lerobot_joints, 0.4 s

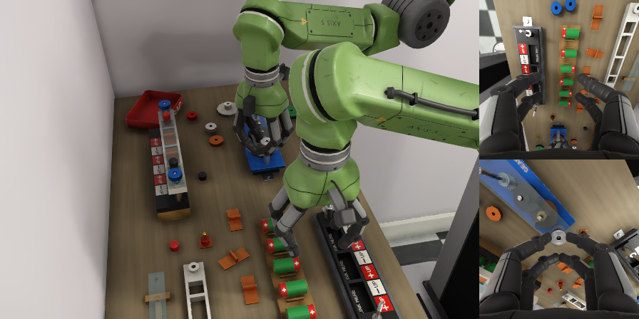R joints -12 -8 25 88 131 133 6, 438 -120 89, 0 0 -100, -73 68 0, 18, tips 19 -17 146, 18 17 146, -18 6 143, -18 -6 143. L joints -5 -27 58 78 126 141 -49, 421 166 150, -1 0 -100, 100 1 -1, 56, tips 18 36 147, 18 -36 147, -18 -36 147, -18 36 147. Torso joints 825. Base. Camera 587 585 683, -11 -74 -66, -98 17 -3
{"right_j1.pos": -12.4, "right_j2.pos": -7.9, "right_j3.pos": 25.3, "right_j4.pos": 88.0, "right_j5.pos": 130.7, "right_j6.pos": 133.4, "right_j7.pos": 5.9, "right_grip.pos": 14, "right_thumb_x.pos": 19.0, "right_thumb_y.pos": -17.3, "right_thumb_z.pos": 146.0, "right_index_x.pos": 18.4, "right_index_y.pos": 16.8, "right_index_z.pos": 146.1, "right_middle_x.pos": -18.4, "right_middle_y.pos": 5.6, "right_middle_z.pos": 142.7, "right_ring_x.pos": -18.4, "right_ring_y.pos": -6.5, "right_ring_z.pos": 142.8, "left_j1.pos": -5.2, "left_j2.pos": -27.0, "left_j3.pos": 58.4, "left_j4.pos": 77.8, "left_j5.pos": 125.6, "left_j6.pos": 140.8, "left_j7.pos": -48.9, "left_grip.pos": 44, "left_thumb_x.pos": 18.4, "left_thumb_y.pos": 35.7, "left_thumb_z.pos": 146.7, "left_index_x.pos": 18.4, "left_index_y.pos": -35.9, "left_index_z.pos": 146.9, "left_middle_x.pos": -18.4, "left_middle_y.pos": -35.9, "left_middle_z.pos": 146.9, "left_ring_x.pos": -18.4, "left_ring_y.pos": 35.9, "left_ring_z.pos": 146.8, "t1.pos": 825.1, "forward.pos": 0.0, "left.pos": 0.0, "turn_left.pos": 0.0}

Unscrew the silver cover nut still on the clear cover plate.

{"right_j1.pos": -13.5, "right_j2.pos": -14.1, "right_j3.pos": 32.5, "right_j4.pos": 86.1, "right_j5.pos": 131.7, "right_j6.pos": 132.1, "right_j7.pos": -46.3, "right_grip.pos": 3, "right_thumb_x.pos": 18.6, "right_thumb_y.pos": -5.6, "right_thumb_z.pos": 141.9, "right_index_x.pos": 18.4, "right_index_y.pos": -0.2, "right_index_z.pos": 139.8, "right_middle_x.pos": -18.4, "right_middle_y.pos": -0.2, "right_middle_z.pos": 139.2, "right_ring_x.pos": -18.4, "right_ring_y.pos": 0.5, "right_ring_z.pos": 140.2, "left_j1.pos": -5.2, "left_j2.pos": -27.0, "left_j3.pos": 58.4, "left_j4.pos": 77.8, "left_j5.pos": 125.6, "left_j6.pos": 140.8, "left_j7.pos": -48.9, "left_grip.pos": 45, "left_thumb_x.pos": 18.4, "left_thumb_y.pos": 36.4, "left_thumb_z.pos": 146.9, "left_index_x.pos": 18.4, "left_index_y.pos": -36.4, "left_index_z.pos": 146.9, "left_middle_x.pos": -18.4, "left_middle_y.pos": -36.4, "left_middle_z.pos": 146.9, "left_ring_x.pos": -18.4, "left_ring_y.pos": 36.5, "left_ring_z.pos": 146.9, "t1.pos": 825.1, "forward.pos": 0.0, "left.pos": -0.1, "turn_left.pos": 0.0}
